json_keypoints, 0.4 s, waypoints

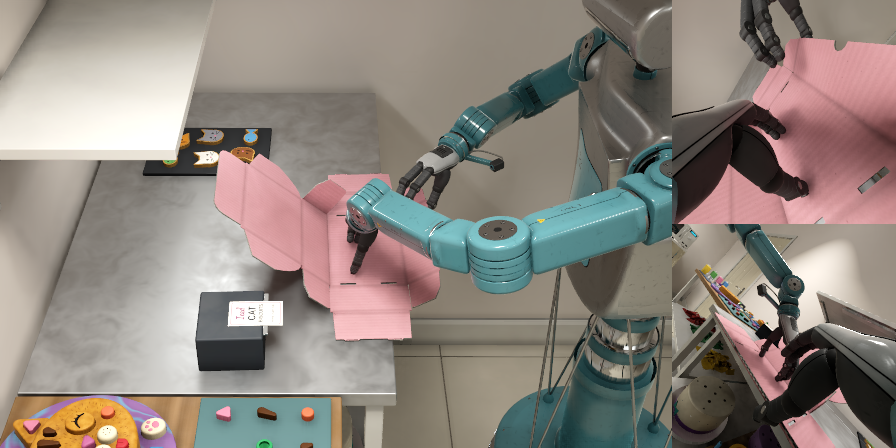R 447 -58 934, 41 47 -78, 53 58 62, 80, tips 17 -3 124, 22 92 125, 5 93 125. L 561 43 897, 19 -1 -98, -2 100 -2, 75, tips 11 -2 124, 19 -92 125, 4 -92 125. Base. Camera 572 1429 2015, 2 -80 -60, -100 -2 0
{"right": {"points": [397.3, -113.5, 1027.6, 420.7, -86.6, 902.5, 473.5, -28.7, 965.0], "thumb": [17.3, -2.7, 123.8], "index": [21.5, 92.3, 125.0], "middle": [4.6, 92.7, 125.4]}, "left": {"points": [538.4, 44.7, 1014.5, 560.5, 90.4, 895.9, 562.2, -4.4, 897.5], "thumb": [10.8, -2.1, 123.9], "index": [18.6, -92.3, 125.0], "middle": [4.0, -91.6, 125.5]}, "base": [0.0, 0.0, 0.000]}

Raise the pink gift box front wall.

{"right": {"points": [459.9, -94.7, 1068.1, 476.0, -79.1, 942.7, 529.4, -27.8, 984.9], "thumb": [13.9, 4.5, 124.9], "middle": [3.8, 92.2, 125.1]}, "left": {"points": [536.3, 44.5, 1002.8, 556.7, 91.8, 884.7, 558.0, -2.2, 884.7], "thumb": [14.8, -2.3, 124.4], "index": [20.9, -90.5, 125.7], "middle": [4.0, -91.2, 125.5]}, "base": [0.1, 0.0, 0.000]}
